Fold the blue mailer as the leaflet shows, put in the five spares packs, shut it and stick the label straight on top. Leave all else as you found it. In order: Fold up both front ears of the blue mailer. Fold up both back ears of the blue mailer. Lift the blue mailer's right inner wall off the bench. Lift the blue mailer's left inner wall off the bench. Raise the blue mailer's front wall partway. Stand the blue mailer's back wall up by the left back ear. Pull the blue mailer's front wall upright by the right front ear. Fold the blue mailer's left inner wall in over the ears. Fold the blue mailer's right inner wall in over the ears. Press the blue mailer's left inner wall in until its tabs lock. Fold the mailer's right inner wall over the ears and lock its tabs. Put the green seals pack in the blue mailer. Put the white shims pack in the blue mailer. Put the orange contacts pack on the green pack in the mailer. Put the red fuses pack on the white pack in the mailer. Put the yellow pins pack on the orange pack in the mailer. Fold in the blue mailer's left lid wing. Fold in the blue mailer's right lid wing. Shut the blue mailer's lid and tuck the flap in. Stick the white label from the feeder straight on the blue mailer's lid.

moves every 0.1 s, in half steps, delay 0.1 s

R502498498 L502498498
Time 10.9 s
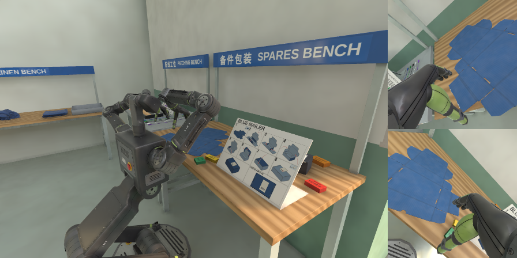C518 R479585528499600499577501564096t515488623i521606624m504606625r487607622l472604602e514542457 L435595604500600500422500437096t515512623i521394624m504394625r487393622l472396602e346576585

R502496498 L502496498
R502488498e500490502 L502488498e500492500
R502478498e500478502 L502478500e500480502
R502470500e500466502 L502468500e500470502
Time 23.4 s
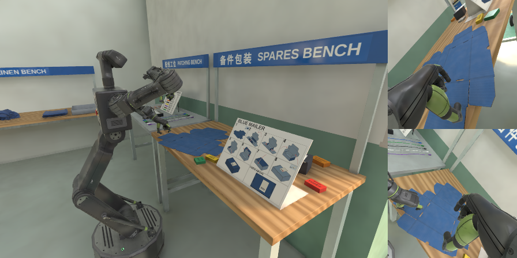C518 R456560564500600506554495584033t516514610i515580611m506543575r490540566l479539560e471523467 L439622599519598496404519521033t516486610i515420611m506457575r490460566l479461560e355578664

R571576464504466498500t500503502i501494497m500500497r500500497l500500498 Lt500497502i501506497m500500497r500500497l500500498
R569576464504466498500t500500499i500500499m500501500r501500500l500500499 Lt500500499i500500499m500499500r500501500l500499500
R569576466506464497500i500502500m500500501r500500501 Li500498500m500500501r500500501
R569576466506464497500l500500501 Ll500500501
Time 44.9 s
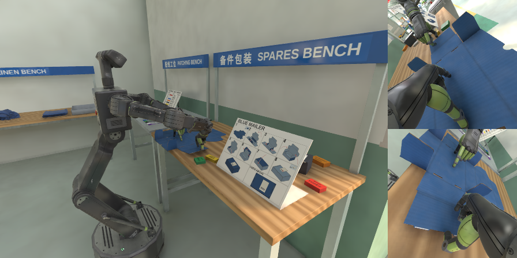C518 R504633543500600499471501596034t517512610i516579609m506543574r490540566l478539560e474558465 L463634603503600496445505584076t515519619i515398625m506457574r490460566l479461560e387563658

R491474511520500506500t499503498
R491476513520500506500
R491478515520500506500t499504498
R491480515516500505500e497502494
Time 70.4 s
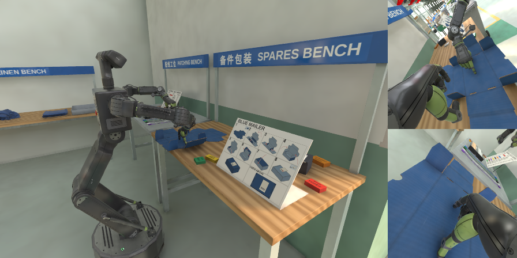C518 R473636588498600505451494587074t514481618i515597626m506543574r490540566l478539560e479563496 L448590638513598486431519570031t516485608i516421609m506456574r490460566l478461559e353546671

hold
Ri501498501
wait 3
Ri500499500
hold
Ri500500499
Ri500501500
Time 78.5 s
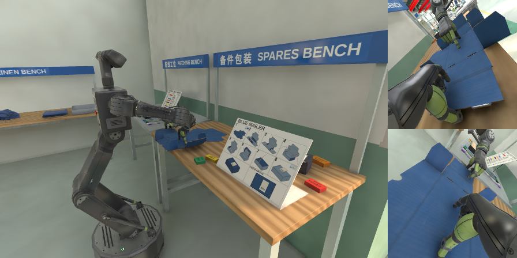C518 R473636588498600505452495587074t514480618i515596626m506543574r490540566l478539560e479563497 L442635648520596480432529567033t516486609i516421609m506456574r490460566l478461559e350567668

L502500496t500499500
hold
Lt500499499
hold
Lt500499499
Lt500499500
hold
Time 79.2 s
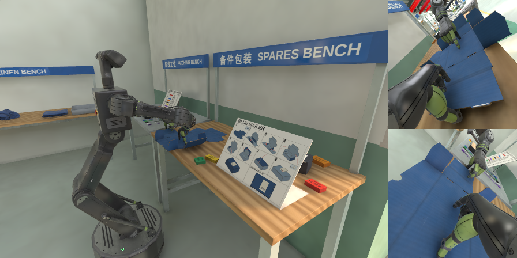C518 R473636588498600505452495587074t514480618i515596626m506543574r490540566l478539560e479563497 L442635648521596480432529567032t515486608i516421609m506456574r490460566l478461559e350568668

hold
hold
hold
hold
hold
hold
hold
hold
Lt499499500
hold
hold
hold
hold
hold
Lt500499501
Rt502504502
hold
Rt503504502 Lt500499500
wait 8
Rt504503502i502495502
hold
Ri502495501
hold
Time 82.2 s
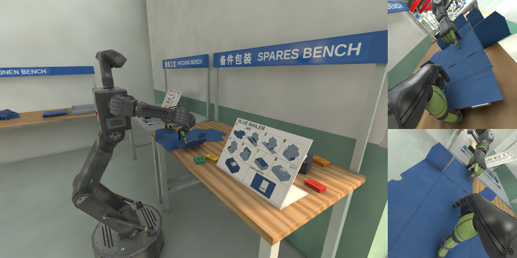C518 R473636588498600505452494587074t515481618i516596627m506543574r490540566l478539560e479563497 L442635648521596480432529567032t516486608i516421609m506456574r490460566l478461559e350568668

Ri501497500 L504482494502500502500
L505462492505500506500
Ri501497501 L509448487505500506500t500499499e505462508
L511448483505500506500e507464507
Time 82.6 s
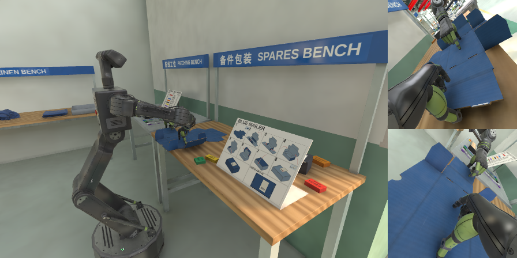C518 R473636589498600505452494587074t515481618i516597626m506543574r490540566l478539560e479563497 L443631647518597482431525568032t516486609i516421609m506456574r490460566l478461559e351563669

L512450479506500504500e510470505
L514454475504500504500e510470505
L519454469504500504500
Ri500497500 L521452464
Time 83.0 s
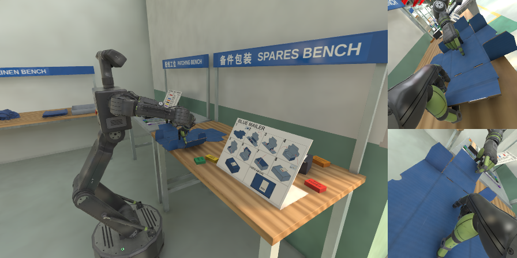C518 R473636588498600505452495587074t515481619i516597626m506543574r490540566l478539560e479563496 L446621643515598486430521569032t516485608i516421609m506456574r490460566l478461559e353557670

Ri500498500 L526450456
L530452448
L535456443
L537462439
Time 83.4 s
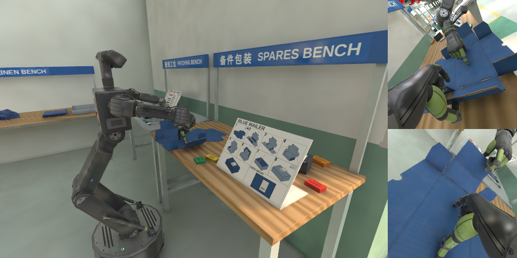C518 R473636588498600505452495587074t515481619i515597626m506543574r490540566l478539560e479563497 L451611633514598486430520569031t515485608i516421609m506456574r490460566l478461559e359552670

Ri501497501 L538474435t500500501e547478492
L540484433500500500500e553480488
Ri501496501 L535496441e547490488
L528504452t501498500e537498489
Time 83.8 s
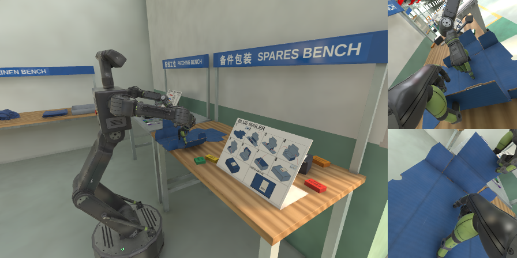C518 R473636588498600505452495587074t515481619i515597626m506543574r490540566l478539560e479563497 L459605620514598487431519570033t515487609i516421609m506456574r490459566l478461560e369548667

L523508464e535496489
L516508471e523498492
L493502509r500501500
L465494555t502497499
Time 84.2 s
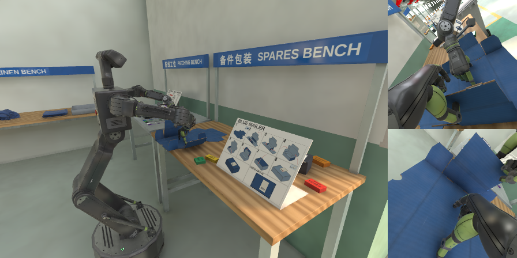C518 R473636588498600505452495587074t515481619i516597626m506543574r490540566l478539560e479563497 L464606613513598487431518570033t515487609i516421609m506456574r490459567l478461560e373548666

Ri500495501 L449486584r500501500
L444480590
L456468573e441490513
Ri501495501 L468458551t499501500
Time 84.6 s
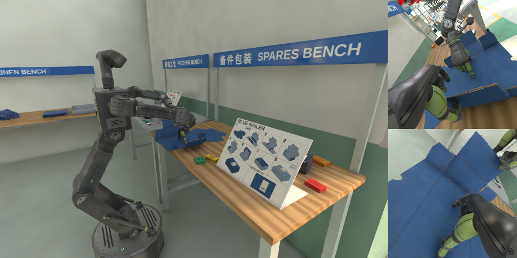C518 R473636588498600505452495587074t515481619i515597626m506543574r490540566l478539560e479563496 L454602630514598487430519569031t517484608i516421609m506456574r490460566l478461560e358548670

L482446529
L491440515
Ri501495501 L497458506
L500484502
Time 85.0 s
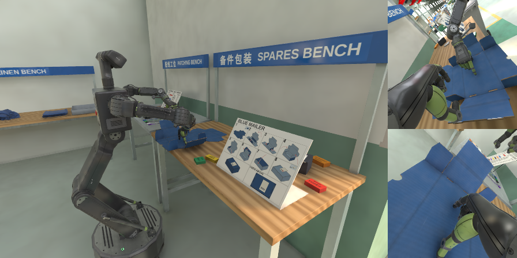C518 R473636588498600505452495587074t515481618i515597626m506543574r490540566l478539560e479563497 L450591635514598486430520569032t516485608i516421609m506456574r490460566l478461560e355545670

L500496500
hold
hold
hold
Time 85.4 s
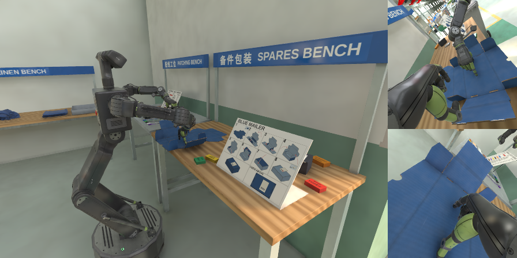C518 R473636588498600505452495587074t515481618i516597626m506543574r490540566l478539560e479563497 L450590635514598487430519569032t516485608i516421609m506456574r490460566l478461560e355545670

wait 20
L491514463500484500500
L482528428498468498500
L479528420498466496500
L482522430498470496500
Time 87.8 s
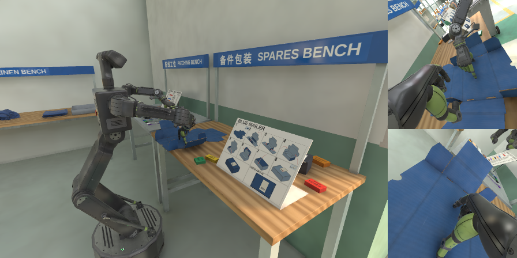C518 R473636588498600505452495587074t515481618i515597626m506543574r490540566l478539560e479563497 L447595624517598489420520556032t516485608i516421609m506456574r490460566l478461560e351543671

L483522436498474496500
L483522438498476496500
L483520438498474498500e516530501
Re499500510 L487522441498474498500e522560500
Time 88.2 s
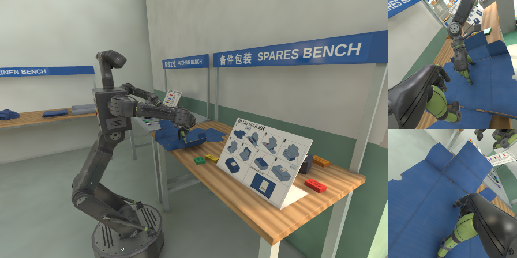C518 R473636588498600505452495587074t515481618i515597626m506543574r490540566l478539560e479563497 L444600611521597491411522540032t516485608i516421609m506456574r490460566l478461560e353544671

L493530435499468494500e539582493
L500544428499464494500
L512554431499462490500
L515572437499462488500
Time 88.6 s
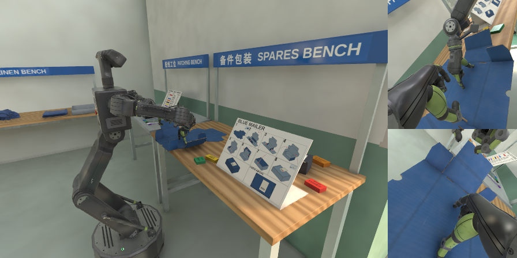C518 R473636588498600505452495587074t515481619i515597626m506543574r490540566l478539560e479562497 L444609596527596496405527517032t516485608i516421609m506456574r490460566l478461560e365563667

L497580438499462486500
L473580439501464488500e544620431
L448574447501468490500e520606433
L439566459503474490500e497590442
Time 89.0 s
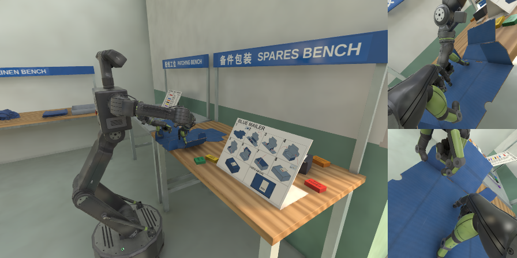C518 R473636588498600505452495587074t515481619i516597626m506543574r490540566l478539560e479562497 L441623585534594502406534494032t516485608i516421609m506456574r490460566l478461560e373582657

L458554478503484494500
L486548495
L502546502
L504540504
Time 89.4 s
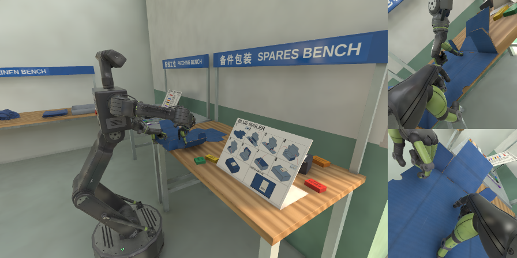C518 R473636588499600505452495587074t515481619i515597626m506543574r490540566l478539560e479562497 L435636581537593506409537485032t516485608i516421609m506456574r490460566l478461560e371597648

L511524509
L523508516e507486509
L528500520e511482511
L527498518e507486511
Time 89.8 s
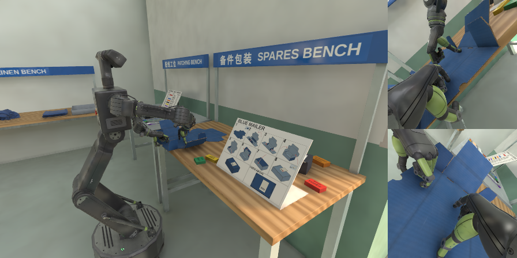C518 R473636588498600505452495587074t515481619i515597626m506543574r490540566l478539560e479562497 L439639584537593506408537485032t516485608i516421609m506456574r490460566l478461560e371595649

L517498511e503492506
hold
L502498502
hold
hold
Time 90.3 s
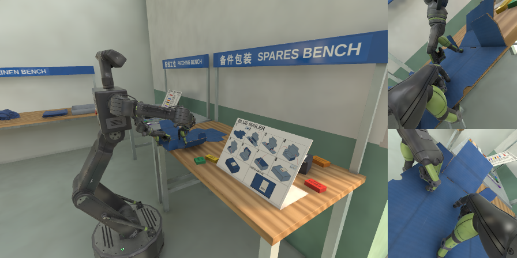C518 R473636588499600505452495587074t515481619i515597626m506543574r490540566l478539560e479562497 L441639585537593506408537485032t516486608i516421609m506456574r490460566l478461560e372594650

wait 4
Lt499499500
L506486503498500504500
L511460507497500514500
L519442512496500522500
L533440519496500526500e545444516
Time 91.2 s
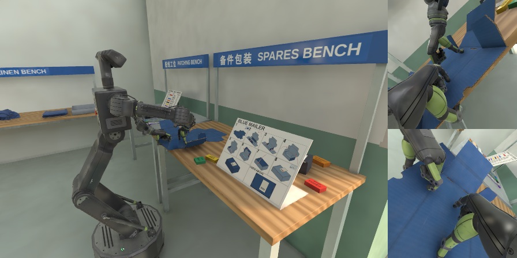C518 R473636588499600505452495587074t515481619i515597626m506543574r490540566l478539560e479562497 L441634585530595505406531484033t517486609i516421609m506456574r490460566l478461560e375590651

L546446526495500530500t498498499
Ri502494502 L557456533495500532500
L557468533494500528500t497497499
L550480530496500518500t497497499
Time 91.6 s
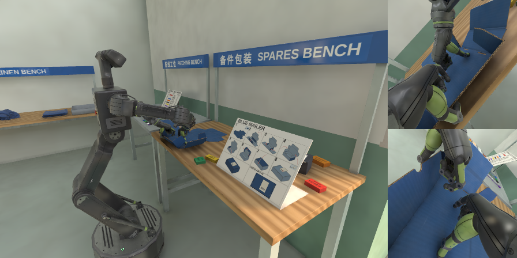C518 R473636588499600505452495587074t515481619i515597626m506543574r490540566l478539560e479562497 L448626589512599502402512484033t517487609i516421609m506456574r490460566l478461560e382581653

L523492514500500504500
Ri501494501 L479504486503502486500i500497500
Ri501495501 L441506461504502478500t497497498e480532496
Ri501497500 L426498454504502480500i500498500e485532491
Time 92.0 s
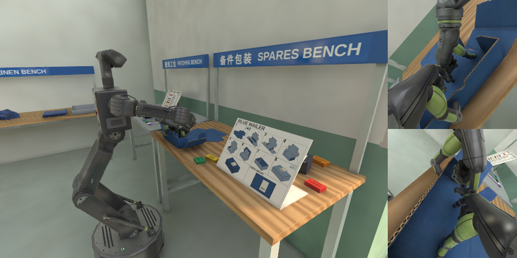C518 R473636588498600505452495588074t516481619i516597626m506543574r490540566l478539560e479562497 L451625592510600502402510484031t515485608i516422609m506456574r490460566l478461560e383579654

L435476460503502486500i500499500e497522490
Ri502497500 L456448472500500496500t500499500i500501500e515500491
Ri502497501 L481428488t502501501i500501500e528478496
L506418504t502502501e530460505
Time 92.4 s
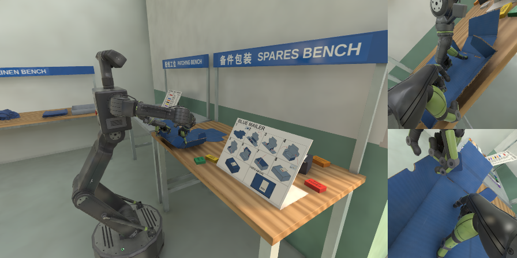C518 R473636588499600505452495588075t515481619i515598625m506543574r490540566l478539560e479562497 L438618583520598503403520484030t513483607i516420609m506456574r490460566l478461560e384582652

Ri502496501 L515432511
Ri502495501 L511464507
hold
Ri502494502
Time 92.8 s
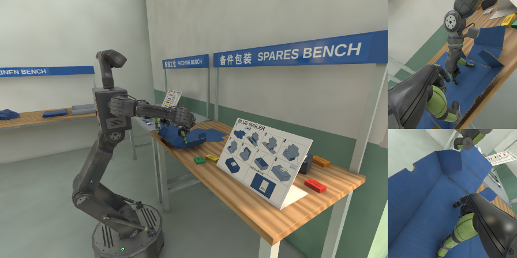C518 R473636588499600505452495588074t515481619i515598625m506543574r490540566l478539560e479562497 L441607585519598503403519484032t515485608i516421609m506456574r490460566l478461560e387577653

L498498502
Ri502494502
hold
hold
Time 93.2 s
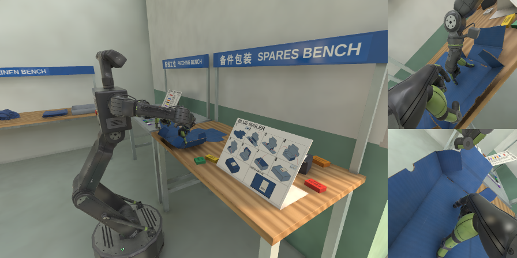C518 R473636588499600505452495588074t515481619i515597626m506543574r490540566l478539560e479562497 L440607585519598503403519484032t515485608i516421609m506456574r490460566l478461560e387577653

hold
Ri503495501
Ri503496501
Ri503497501
hold
hold
Ri502497500
Ri502498500
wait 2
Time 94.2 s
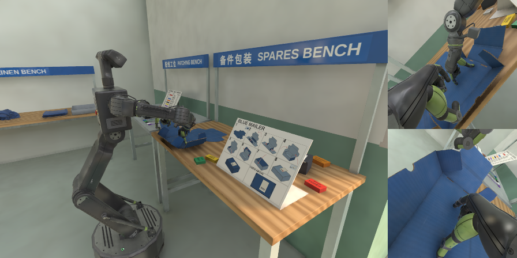C518 R473636588499600505452495588074t515481619i516598625m506543574r490540566l478539560e479562497 L440607585519598503403519484032t515485608i516421609m506456574r490460566l478461560e387577653

Ri502497501
hold
Ri502496501
Ri502495501
hold
Ri502494502
Lt501501501i500499502m500500501
Ri502493502 Lt502505508i501492510m499499513
Lt503514514i504482515m499489534
Ri502494501 Lt498521513i504477511m499459546
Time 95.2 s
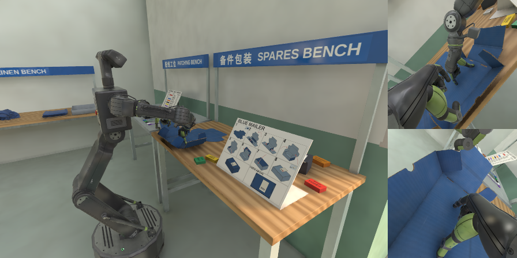C518 R473636588499600505452495588074t515481619i515598626m506543574r490540566l478539560e479562497 L440607585519598503403519484034t516487610i516418613m506457578r490460566l478461560e387577653

Lt498519507i506487505m501445535
Ri502495501 Lt501512502i505496502m501451516
Lt500506500i504499501m501473503
Li502497500m501489500
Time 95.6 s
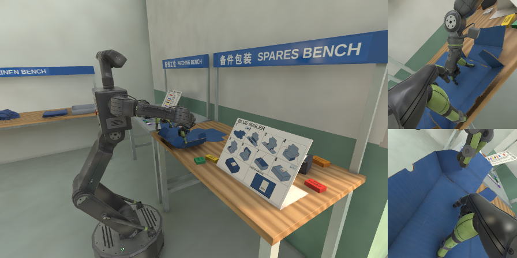C518 R473636588499600505452495588074t515481619i515597626m506543574r490540566l478539560e479562497 L440607585519598503403519484096t517510624i523397625m506400626r490460566l478461560e387577653

hold
Ri502494501
hold
hold
Ri502494502
